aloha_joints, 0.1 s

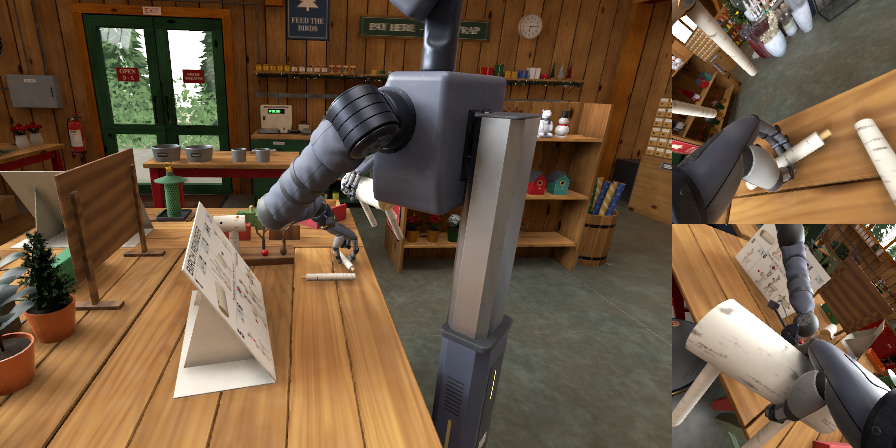R joints 19 60 -21 124 85 -76 -36, 394 -223 223, 2 -3 -100, 23 97 -3, 69, tips 15 6 125, 18 96 126, 4 84 126, -12 87 122, -28 102 103. L joints 47 3 -81 68 82 -59 -65, 391 -134 16, 0 0 -100, 47 88 0, 18, tips 15 -30 124, 24 -62 125, 7 -62 125, -10 -40 61, -21 -40 55. Torso joints 862. Base. Camera -374 806 562, 62 -72 -33, -75 -66 2
[0.826, 0.051, -1.421, 1.190, 1.423, -1.035, -1.128, 0.18, 0.015, -0.030, 0.124, 0.024, -0.062, 0.125, 0.007, -0.062, 0.125, -0.010, -0.040, 0.061, -0.021, -0.040, 0.055, 0.324, 1.039, -0.365, 2.166, 1.488, -1.329, -0.624, 0.72, 0.015, 0.006, 0.125, 0.018, 0.096, 0.126, 0.004, 0.084, 0.126, -0.012, 0.087, 0.122, -0.028, 0.102, 0.103, 0.862, 0.000, 0.000, 0.000]

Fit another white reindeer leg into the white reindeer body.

[0.833, 0.058, -1.420, 1.214, 1.419, -1.041, -1.108, 0.03, 0.016, -0.037, 0.123, 0.023, -0.059, 0.124, 0.006, -0.059, 0.124, -0.010, -0.040, 0.059, -0.020, -0.040, 0.054, 0.330, 1.039, -0.364, 2.167, 1.495, -1.335, -0.618, 0.57, 0.016, 0.044, 0.121, 0.017, 0.076, 0.128, 0.004, 0.070, 0.122, -0.012, 0.081, 0.121, -0.028, 0.102, 0.103, 0.863, 0.000, 0.000, 0.000]
